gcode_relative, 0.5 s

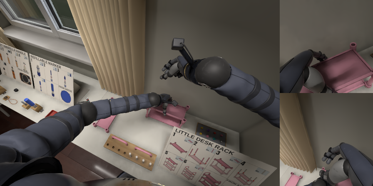R 499 -21 487, 15 57 -81, 97 -26 0, 24, tips 15 27 124, 24 66 126, 7 66 125, -10 40 66, -22 39 60. L 552 -88 151, -8 -31 -95, -97 24 0, 93, tips 15 8 124, 24 -101 125, 6 -101 125, -10 -43 56, -22 -41 51. Base. Camera 123 13 846, 59 10 -80, 18 -98 0

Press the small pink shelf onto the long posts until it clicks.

T1 G91 G1 X0.0 Y0.0 Z0.0 A0.0 B0.0 C0.0 S23.9
T2 G91 G1 X0.0 Y0.0 Z0.0 A0.0 B0.0 C0.0 S96.0
T2 M100 (thumb) -0.2 4.4 -1.2
T2 M100 (index) 0.1 -4.7 -1.1
T2 M100 (middle) 0.0 -4.4 0.0
T2 M100 (ring) 0.1 2.9 4.8
T2 M100 (little) -0.8 1.2 4.3
